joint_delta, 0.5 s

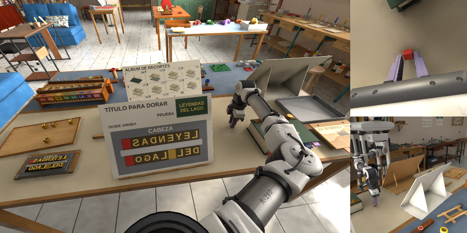R joints 70 86 -89 66 85 -89 -82, 753 -389 27, 0 -1 -100, -98 21 0, 25. Torso joints 600. Base. Head -8 43. Camera 252 -12 597, 72 -10 -69, -14 -99 0

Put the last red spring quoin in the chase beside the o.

R501532496503531491502476 T494 B500500500
